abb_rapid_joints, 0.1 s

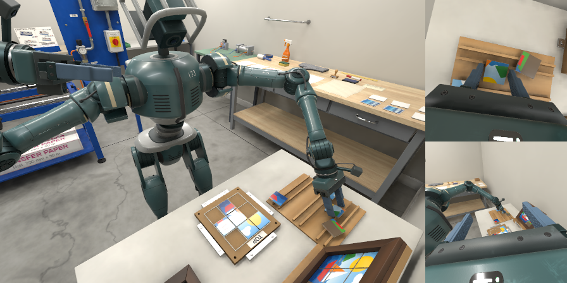R joints 50 69 1 115 -44 69 -33, 358 -226 488, 31 94 -17, 94 -27 23, 110. L joints 94 44 -121 79 -110 40 55, 634 317 28, 53 4 -85, 7 -100 -1, 54. Torso joints 399. Base. Camera 786 -275 603, -69 44 -57, 54 84 1
T_ROB_R: MoveAbsJ [50.2,69.3,1.1,114.5,-44.5,68.6,-33.2], vmax, fine, tool0;
T_ROB_R: g_MoveTo 110.0;
T_ROB_L: MoveAbsJ [93.7,44.0,-120.8,78.6,-110.4,40.1,54.6], vmax, fine, tool0;
T_ROB_L: g_MoveTo 54.3;
Set_torso [398.7];
Set_base [0.0,0.0,0.0];

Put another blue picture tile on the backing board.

T_ROB_L: MoveAbsJ [93.7,44.0,-120.8,78.5,-110.4,40.0,54.6], vmax, fine, tool0;
T_ROB_L: g_MoveTo 45.3;
Set_base [-0.2,0.0,0.0];
